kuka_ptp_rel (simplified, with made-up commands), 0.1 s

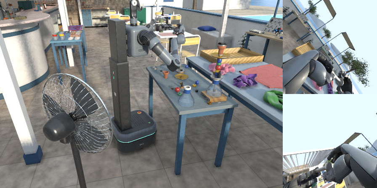R joints 25 39 -32 124 41 -2 62, 537 30 1178, 8 100 -4, 71 -3 70, 39, tips 17 20 124, 26 76 125, 6 76 124, -13 40 66. L joints 11 26 10 133 77 -53 72, 535 140 1182, 6 -99 10, -100 -6 0, 10, tips 17 -33 123, 25 -60 125, 6 -58 124, -14 -43 56. Torso joints 620. Base. Camera -741 -1641 1492, 41 79 -45, 88 -47 -1

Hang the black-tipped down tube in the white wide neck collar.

R: PTP_REL {A1 0.04, A2 -1.27, A3 -0.12, A4 -0.15, A5 -0.55, A6 -0.74, A7 -0.39}
R: GRIP(33.7)
R: SET_thumb({thumb_x 0.0, thumb_y 2.8, thumb_z -0.1})
R: SET_index({index_x -0.2, index_y -2.7, index_z 0.0})
R: SET_middle({middle_x 0.0, middle_y -2.6, middle_z -0.1})
L: GRIP(0.0)
